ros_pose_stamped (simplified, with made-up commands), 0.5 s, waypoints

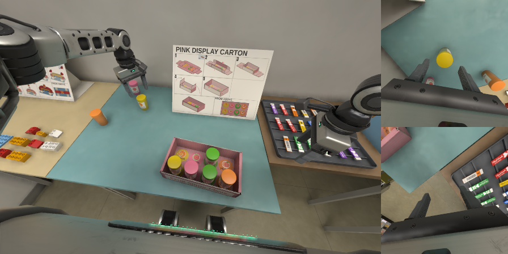R 339 -318 128, 0 0 -100, 90 -43 0, 73. L 593 307 113, 0 0 -100, -78 63 0, 71. Base. Head 6 52. Camera 115 8 482, 61 6 -79, 10 -99 0
right_pose: {position: {x: 0.3391, y: -0.3176, z: 0.1275}, orientation: {x: 0.845, y: 0.535, z: 0.001, w: 0.001}}
right_gripper: {position: 0.0731}
left_pose: {position: {x: 0.5929, y: 0.3066, z: 0.1130}, orientation: {x: 0.431, y: -0.902, z: 0.000, w: 0.001}}
left_gripper: {position: 0.0712}
base: {forward: 0.0000, left: 0.0000, turn_left: 0.000}
head: {pan: 0.103, tilt: 0.909}

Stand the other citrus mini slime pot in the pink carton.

right_pose: {position: {x: 0.3391, y: -0.3176, z: 0.1274}, orientation: {x: 0.845, y: 0.535, z: 0.001, w: 0.001}}
left_pose: {position: {x: 0.5930, y: 0.3057, z: 0.1015}, orientation: {x: 0.431, y: -0.902, z: 0.000, w: 0.000}}
left_gripper: {position: 0.0649}
base: {forward: -0.0003, left: 0.0000, turn_left: 0.000}
